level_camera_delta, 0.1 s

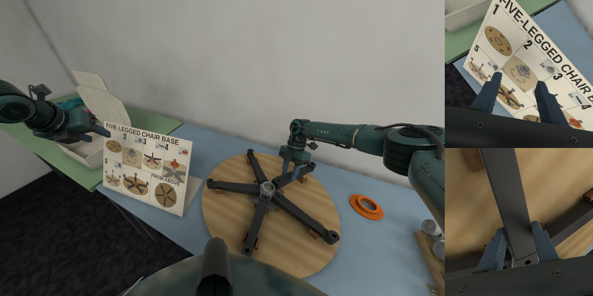R 283 495 410, -7 93 -35, 45 -29 -85, 36. L -396 271 383, -2 79 61, 96 -15 22, 48. Base. Camera 578, 0 64 77, 100 0 0

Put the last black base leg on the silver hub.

R499505499500500500464 L500500500 B500500500
